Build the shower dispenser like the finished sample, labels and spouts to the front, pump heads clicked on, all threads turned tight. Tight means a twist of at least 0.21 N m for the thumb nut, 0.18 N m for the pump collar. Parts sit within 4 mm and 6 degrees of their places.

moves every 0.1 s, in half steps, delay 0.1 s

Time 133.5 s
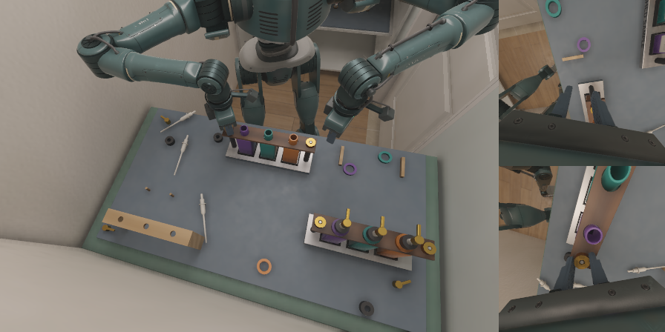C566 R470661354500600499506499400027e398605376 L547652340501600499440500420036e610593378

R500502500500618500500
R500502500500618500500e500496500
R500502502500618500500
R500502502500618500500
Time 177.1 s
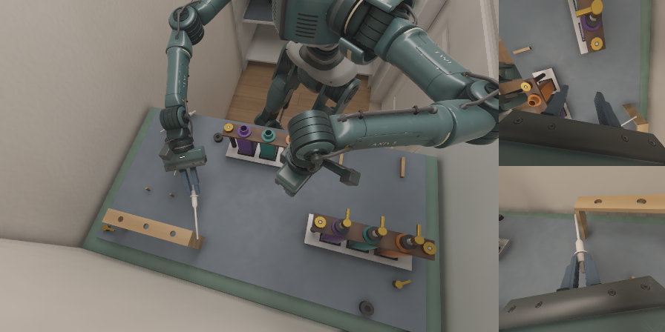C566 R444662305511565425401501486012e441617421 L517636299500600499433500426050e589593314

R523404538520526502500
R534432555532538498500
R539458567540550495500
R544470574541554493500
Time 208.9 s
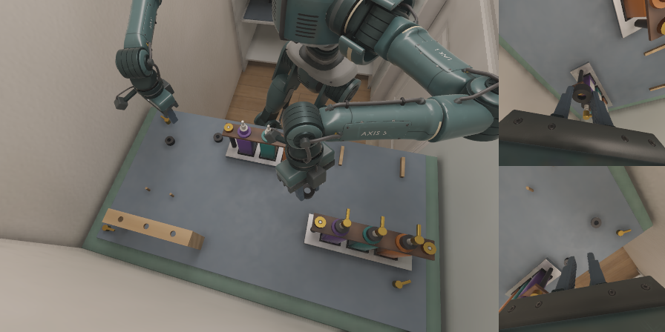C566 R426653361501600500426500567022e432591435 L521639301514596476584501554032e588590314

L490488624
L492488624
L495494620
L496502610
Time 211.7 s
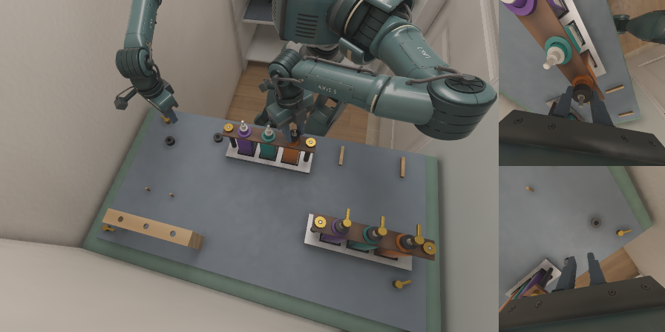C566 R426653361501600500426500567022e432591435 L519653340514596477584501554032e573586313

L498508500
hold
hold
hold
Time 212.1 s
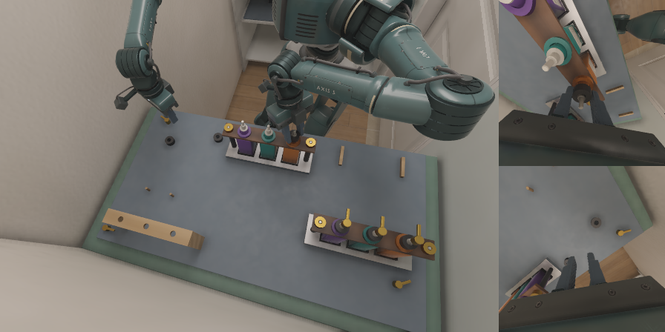C566 R426653361500600500426500567022e432591435 L518654340514596477584500554032e572587313

L500502500500500500510
L500500500502500502508
L498500500508500507500
L498500500515500509500
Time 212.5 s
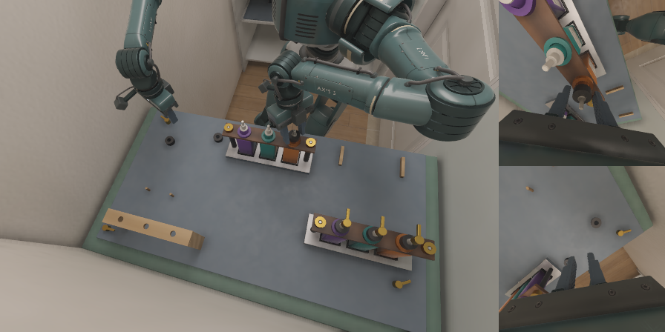C566 R426653361501600500426500567022e432591435 L518654340512597480584501554040e574587313

L500502502521500512500
L500502502523500516500
L500502502521500514500
L500500502515500509500
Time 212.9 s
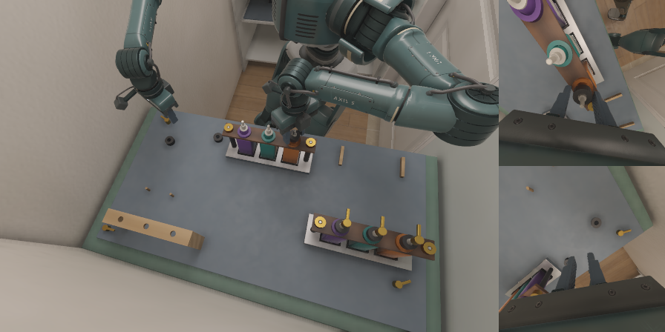C566 R426653361501600500426500567022e432591435 L518654341502600496584500554040e585593313

L500500500508500507500
hold
L500500500500500500500
hold
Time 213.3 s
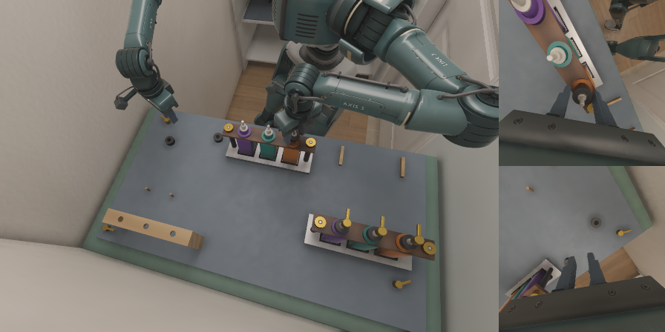C566 R426653361501600500426500567022e432591435 L518654341499600499584501554040e588594313

hold
L500500500500496500500
L500500500500494500500
L500502500500494500500
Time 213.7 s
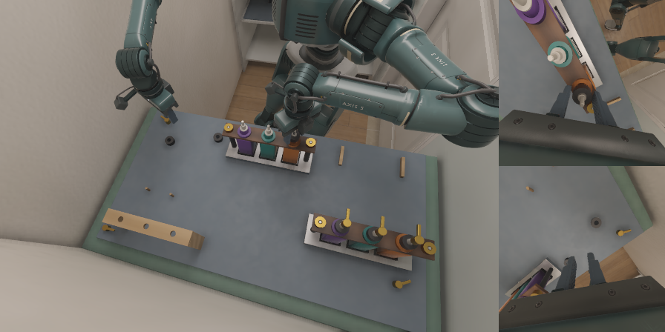C566 R426653361501600500426500567022e432591435 L518654341500600499583501556040e587594313

hold
L500500500500502500500
L500500500500514500487
L500500500500554500500e502496500
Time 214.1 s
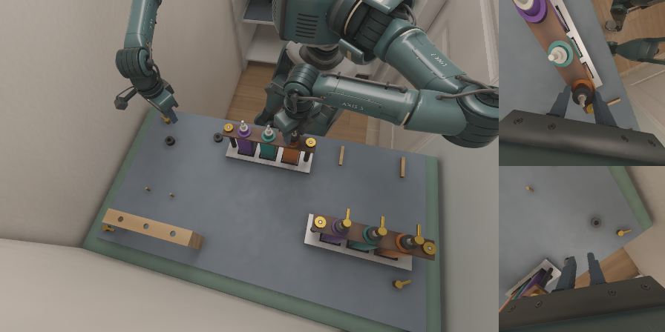C566 R426653361501600500426500567022e432591435 L518655341500600499585501553040e587594313

L500500500500594500500
L500500500500612500500
L500500500500618498500e500502498
L500500500500618498493
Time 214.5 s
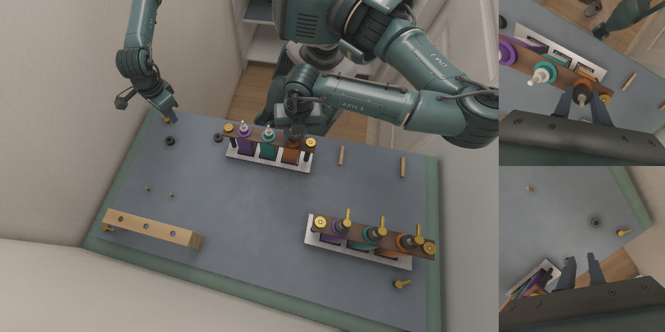C566 R426653361500600500426500567022e432591435 L518655341500600499597500477032e587595313

L500500500500618500504
L502500500500618500500e502502500
L502500500500618500500
L500500500500616498500
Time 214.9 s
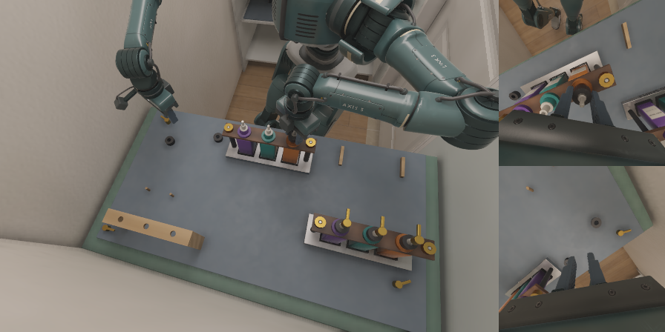C566 R426653361501600500426500567022e432591435 L518655341499600500543500410032e588596313

L500500500500618498500e498502498
L500500500500618500500
L500500500500618500500
L500500500500616500500e498500500
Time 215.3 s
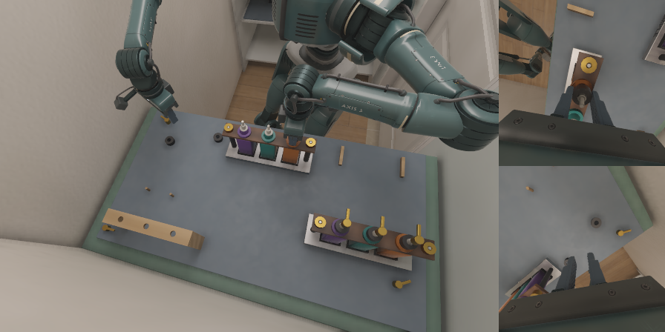C566 R426653361501600500426500567022e432591435 L518655341500600500456500410032e587597312

L500500500500618500500
L500500500500618500500
L500500500500618500500e502502498
L500500500500616502500
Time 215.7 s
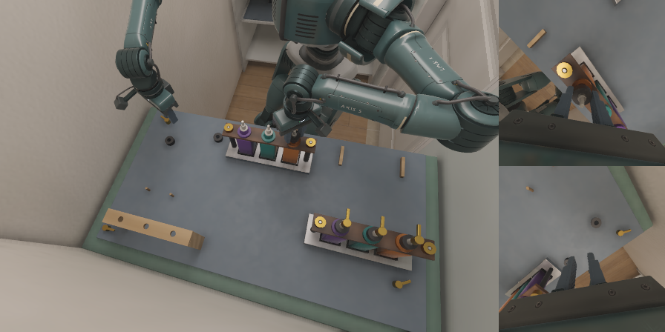C566 R426653361501600500426500567022e432591435 L518655341500600500402500478032e587597312

L500500500500616502500
L500500500500618500500e500498500
L500500500500612500500
L500500500500590500500
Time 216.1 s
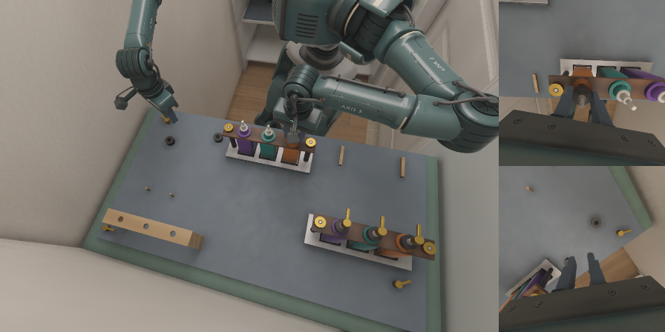C566 R426653361501600500426500567022e432591435 L518655341500600499420500561032e587598312

L500500500500562500500
L500500500500534500500
hold
hold
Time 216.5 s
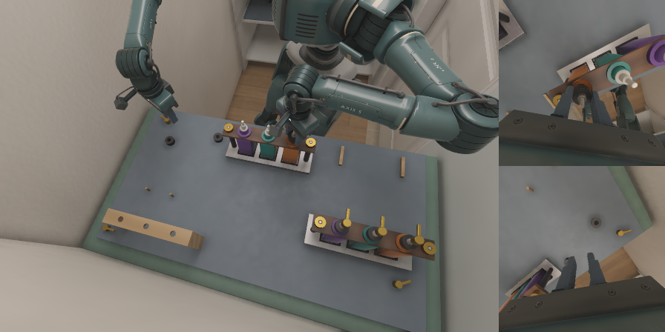C566 R426653361501600500426500567022e432591435 L518655341500600499442501581032e587598312

L500500500500496500510
L500500500500486500508
L500500500500446500500
L500500500500404500500e502496500
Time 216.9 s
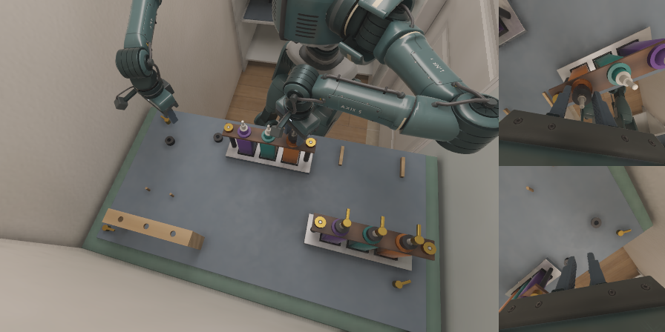C566 R426653361501600500426500567022e432591435 L518655341500600499427500569040e587598312

L500500500500386500500
L500500500500384500500
L500500500500384500500e500490502
L500500500500382500500
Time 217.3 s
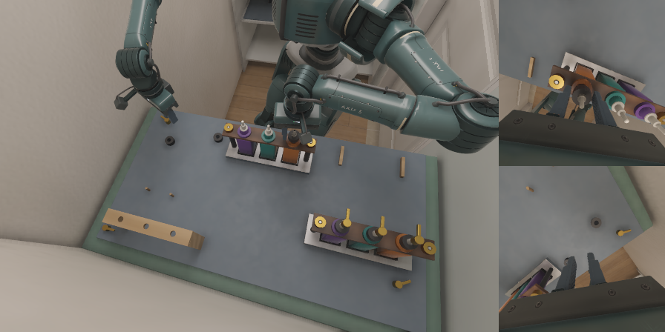C566 R426653361501600500426500567022e432591435 L518655341500600499401500488040e587597312

L500500500500382500500
L500500500500384500500
L500500500500382500500e496494502
L500500500500382500500
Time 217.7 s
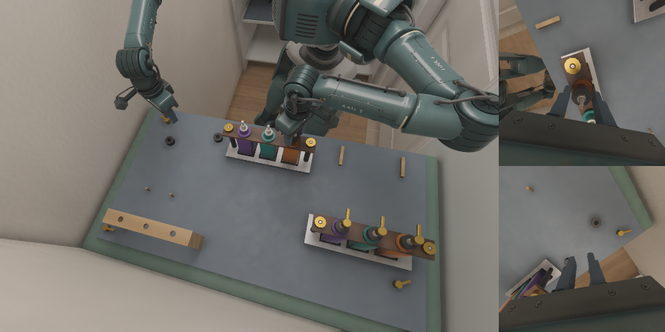C566 R426653361501600500426500567022e432590435 L518655341500600499447499415040e587596313

L500500500500382500500
L500500500500384500500e502494500
L500500500500382500500
L500500502500382500500
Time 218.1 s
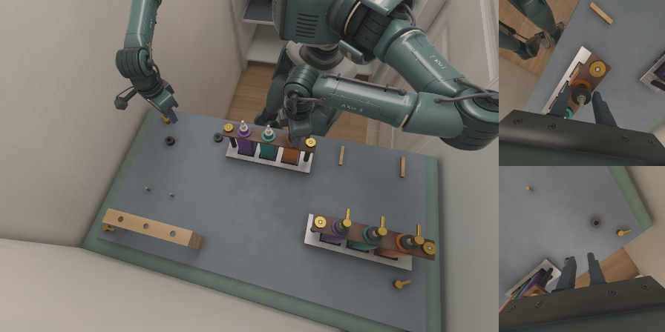C566 R426653361500600500426500567022e432590435 L518655341500600499533499406040e587595313

L500500500500384500500
L500500500500384500500e498492502
L500500500500382500500
L500500500500382500500
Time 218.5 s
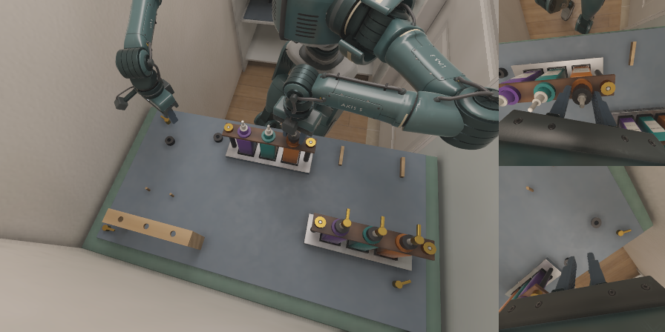C566 R426653361501600500426500567022e432591435 L518655341500600499594500466040e587595313

L500500500500382500500e502496500
L500500500500386500500
L500500500500408500500
L500500500500436500500
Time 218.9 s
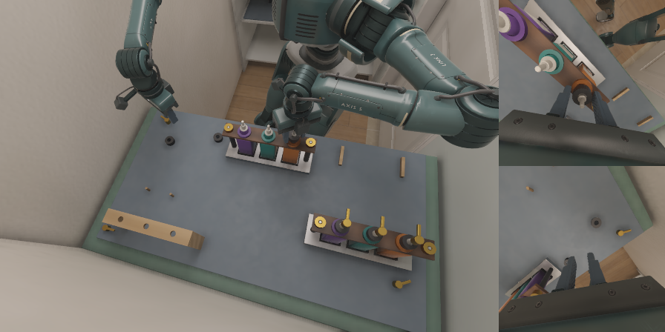C566 R426653361501600500426500567022e432591435 L518655341500600499589500545040e587594313

L500500500500468502500
L500500500500502502487e502494502
L500500500500554500500e498492502
L500500500500596500500
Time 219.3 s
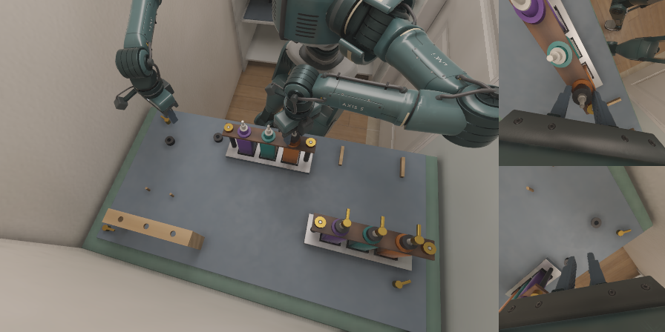C566 R426653361500600500426500567022e432590435 L518655341500600499591501542032e587593313

L500500500500614500500
L500500500500618500500
L500500500500616500493e500502500
L500500500500616500504
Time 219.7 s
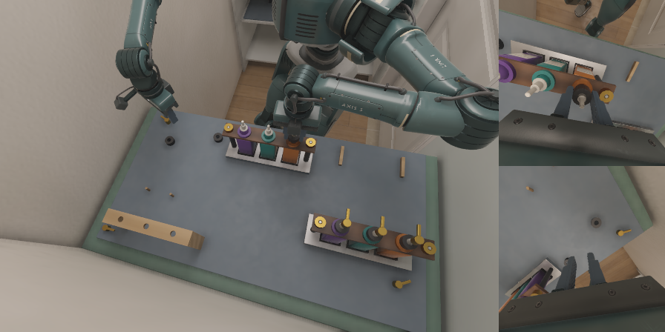C566 R426653361501600500426500567022e432591435 L518655341499600500590500457032e587595313

L500500500500618500500
L500500500500618500500e498502500
L500500500500618500500
L500500500500618500500
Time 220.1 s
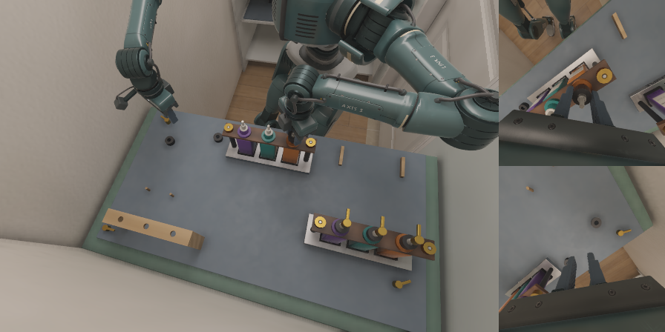C566 R426653361501600500426500567022e432591435 L518655341500600500523500403032e587596313

L500502500500618500500e498502500
L500500500500616500500
L500500500500616500500
L500502500500618500500e498500500
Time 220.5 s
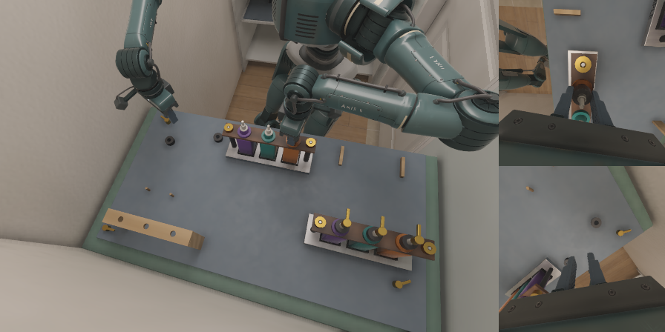C566 R426653361501600500426500567022e432591435 L518655341500600500439500421032e587597312

L500502500500618500500
L500500500500618500500
L500500500500616500500
L500500500500616500500e502504498
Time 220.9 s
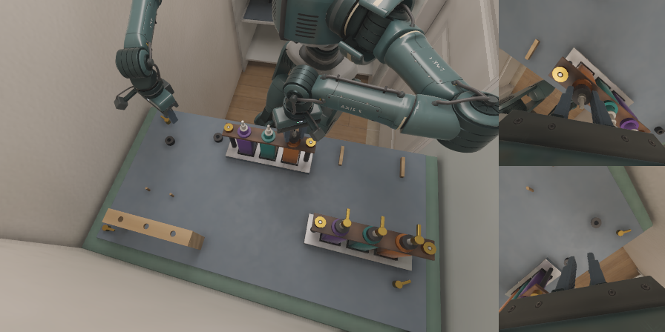C566 R426653361501600500426500567022e432591435 L518655341500600500400500498032e587598312

L500502500500618500500
L500502500500614500500e500500500
L500500500500592500500
L500500500500564500500
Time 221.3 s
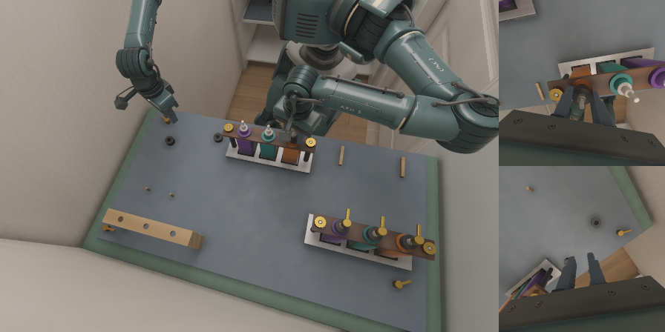C566 R426653361501600500426500567022e432591435 L518656341500600499430501572032e587598312

L500500500500534500500
hold
hold
L500500500500496500510
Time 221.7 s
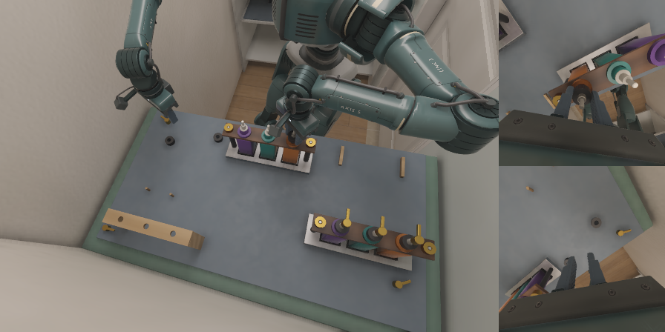C566 R426653361501600500426500567022e432591435 L518656341500600499442501581032e587598312

L500500500500486500508
L500500500500446500500
L500500500500404500500e502496500
L500500500500386500500
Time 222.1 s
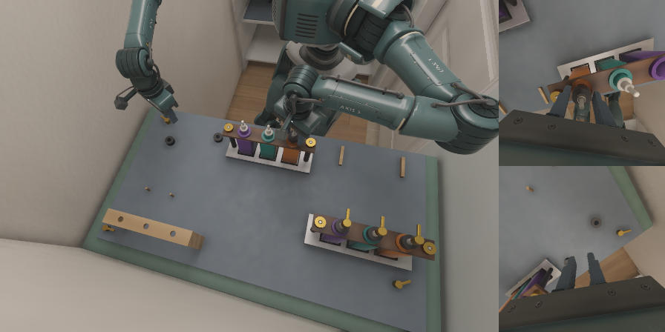C566 R426653361501600500426500567022e432591435 L518656341500600499415500552040e587598312

L500500500500384500500e500490502
L500500500500382500500
L500500500500384500500
L500500500500384500500
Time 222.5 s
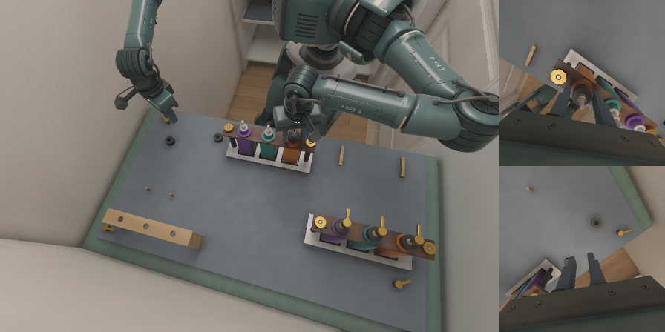C566 R426653361501600500426500567022e432591435 L518656341500600500406500466040e587597312

L500500500500384500500e498494502
L500500500500384500500
L500500500500384500500
L500500500500382500500
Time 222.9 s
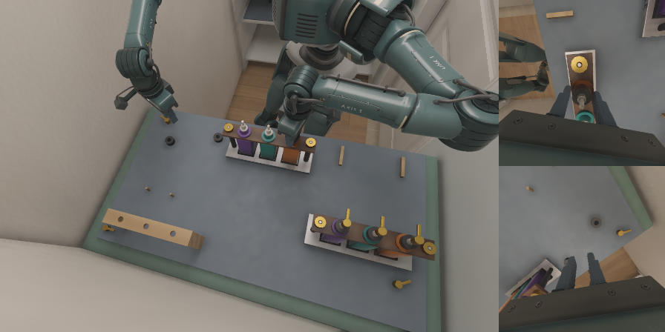C566 R426653361501600500426500567022e432591435 L518656341500600500467499406040e587597312

L500500500500382500500e498492502
L500500500500384500500
L500500500500382500500
L500500500500382500500e502496500
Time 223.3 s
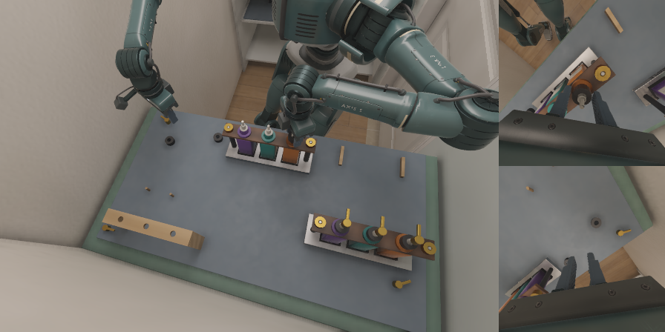C566 R426653361501600500426500567022e432590435 L518656341500600499553500415040e587596313

L500500500500382500500
L500500500500384500500
L500500500500382500500e502494500
L500500500500384500500
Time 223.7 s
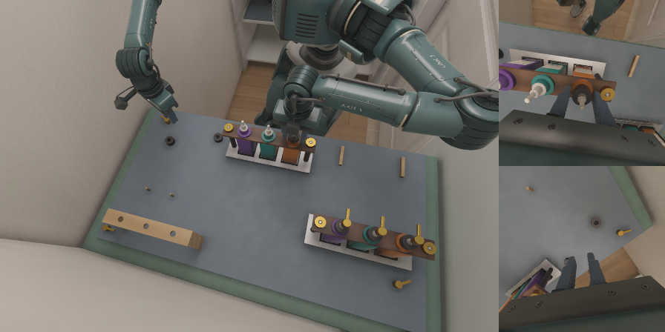C566 R426653361501600500426500567022e432591435 L518656341500600499599500488040e587595313

L500500500500386500500
L500500500500408500500e502496500
L500500500500438500500
L500500500500470500500
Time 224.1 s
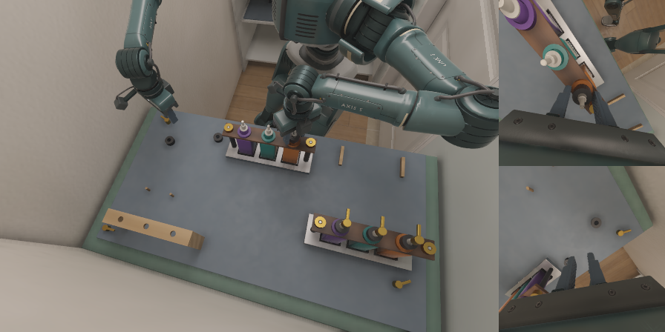C566 R426653361501600500426500567022e432590435 L518656341500600499584500554040e587594313

L500500500500502500487
L500500500500552500500
L500500500500596500500e502498500
L500502500500614500500
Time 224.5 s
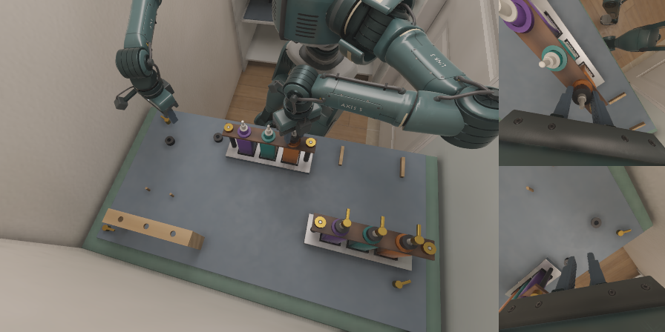C566 R426653361501600500426500567022e432591435 L518656341500600499597500523032e587594313

L500502500500618500500
L500502500500618500493
L500502500500618500504e500502500
L500502500500618500500
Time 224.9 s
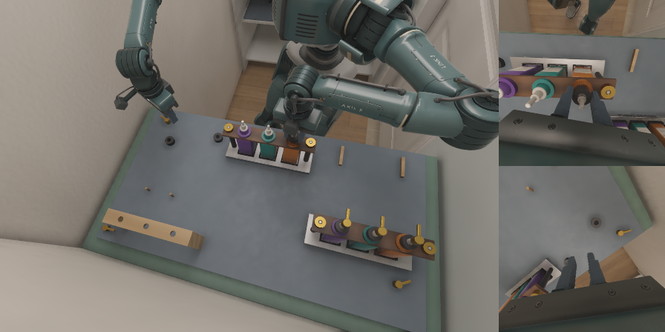C566 R426653361501600500426500567022e432591435 L518656341499600499578500438032e587595313

L500502500500616498500
L500502500500618498500e498502498
L500502500500618500500
L500502500500616500500
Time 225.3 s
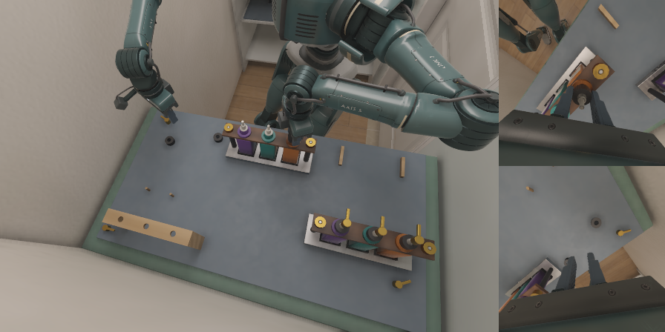C566 R426653361500600500426500567022e432590435 L518656341500600499501499400032e587596313

L500502500500618500500e500500500
L500502500500618500500
L500502500500618500500
L500502500500618500500
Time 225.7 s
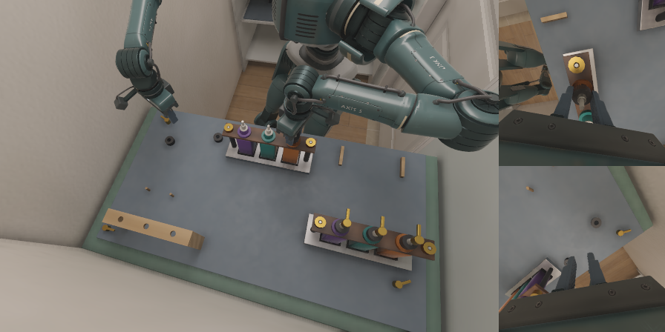C566 R426653361501600500426500567022e432591435 L518656341500600500423499436032e587597312

L500502500500618500500e500500500
L500502500500618500500
L500502500500616500500
L500502500500616500500
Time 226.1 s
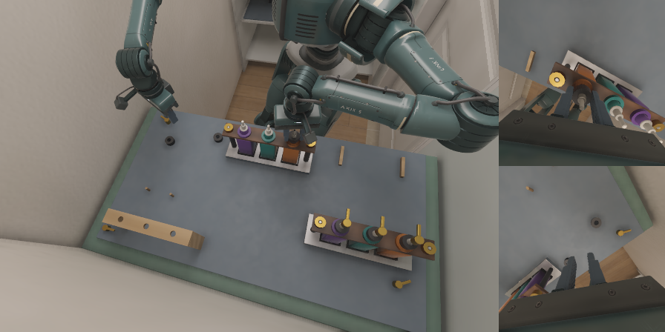C566 R426653361501600500426500567022e432591435 L518656341500600499402500521032e587598312

L500502500500614500500e498500500
L500502500500592500500
L500502500500564500500
L500502500500534500500
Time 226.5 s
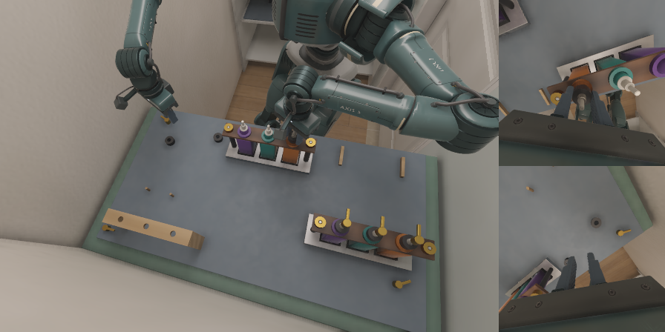C566 R426653361500600500426500567022e432590435 L518656341500600499438501578032e587598312

hold
hold
L500502500500496500510
L500502500500484500508
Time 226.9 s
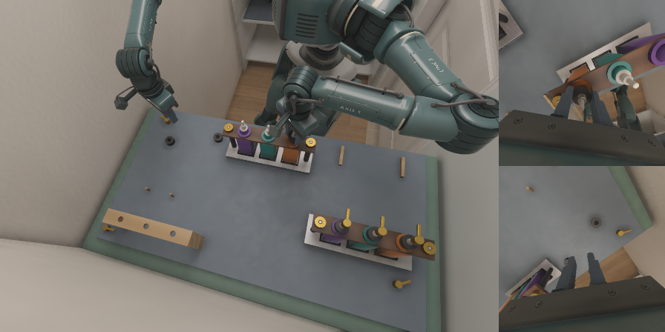C566 R426653361501600500426500567022e432591435 L518656341500600499441501581035e587599312

L500500498500444500500
L500498500500404500500e504494500
L500500500500386500500
L500500500500384500500
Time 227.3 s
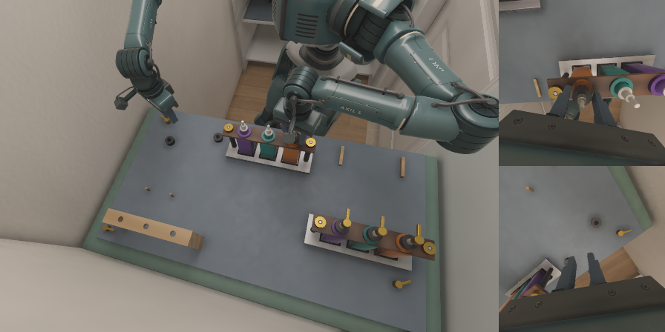C566 R426653361501600500426500567022e432591435 L518656341500600500405500532040e587598312

L500500500500382500500e498494502
L500500500500384500500
L500500500498384500500
L500500500500382500500e500492502
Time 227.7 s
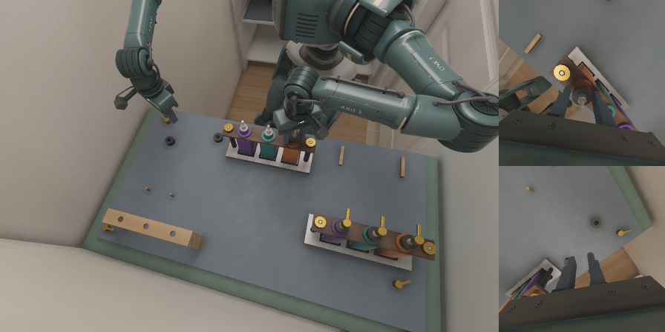C566 R426653361500600500426500567022e432590435 L518656341500600499416500446040e587598312

L500500500500382500500
L500500500500382500500
L500500500500382500500
L500500500500384500500
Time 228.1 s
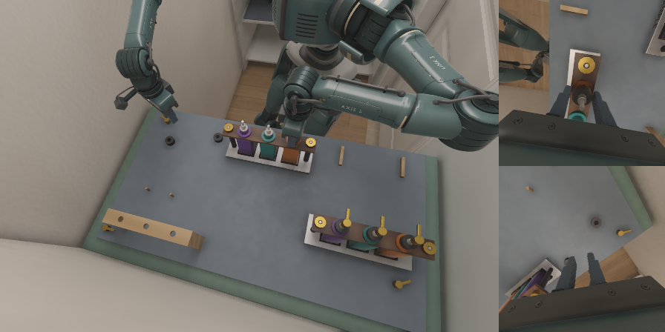C566 R426653361501600500426500567022e432591435 L518656341500600499489499401040e587597312

L500500500500384500500e498492502
L500500500500384500500
L500500500500382500500
L500500500500382500500
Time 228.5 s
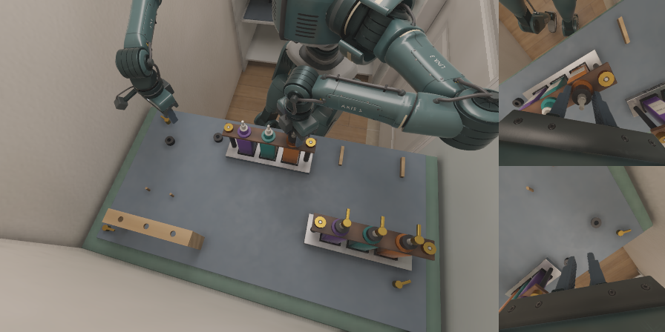C566 R426653361501600500426500567022e432591435 L518656341500600499570500429040e587596313

L500500498500382500500e500492502
L500500500500384500500
L500500500500384500500
L500500500500388500500
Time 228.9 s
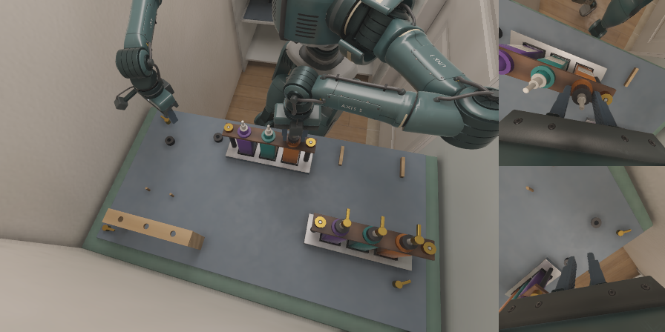C566 R426653361501600500426500567022e432591435 L518656341500600499599500511040e587595313

L500500500500408500500e498492502
L500500500500438500500
L500500500500470500500
L500500500500502500487
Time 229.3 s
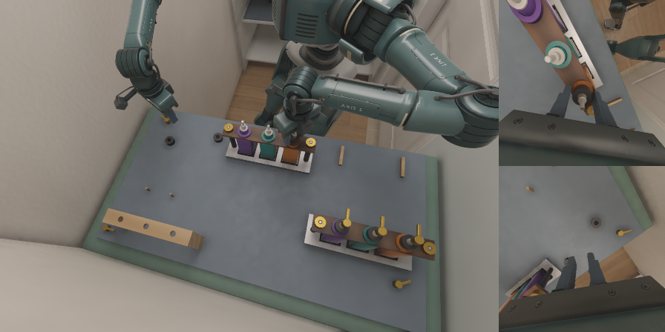C566 R426653361500600500426500567022e432590435 L518656341500600499582500557040e587594313

L500500500500552500500
L500500500500596500500
L500500500500614500500e500500500
L500500500500618500500
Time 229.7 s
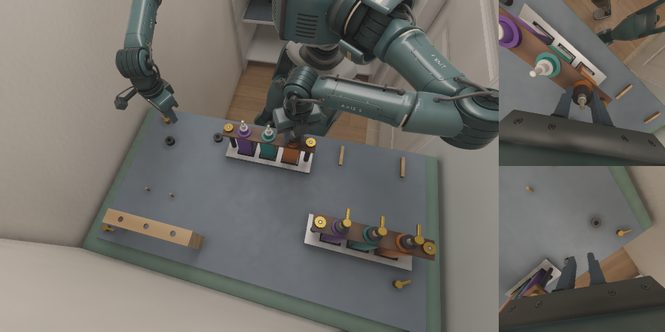C566 R426653361501600500426500567022e432590435 L518656341500600499600500500032e587595313

L500500500500618500493
L500500500500616500504
L500500500500616500500e500500500
L500500500500618500500
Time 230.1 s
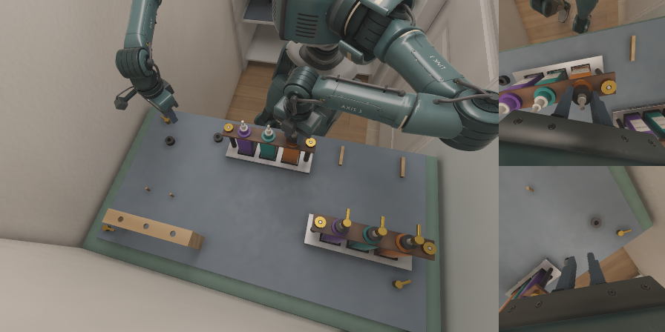C566 R426653361501600500426500567022e432590435 L518656341499600499563500422032e587596313

L500500500500618498500
L500502500500618498500
L500502500500618500500e500500500
L502500500500616500500
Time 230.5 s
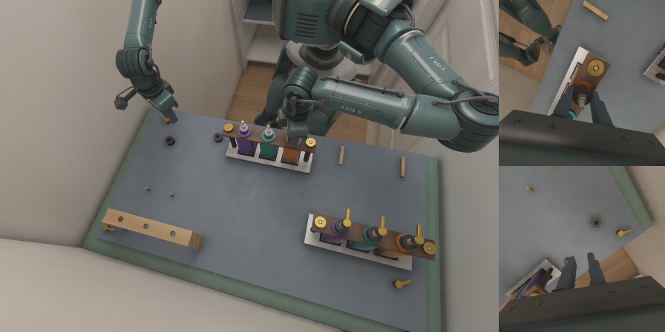C566 R426653361501600500426500567022e432590435 L518656341500600500478500402032e587597312

L500500500500616500500
L500502500500618500500e500502500
L500500500500618500500
L500500500500618500490
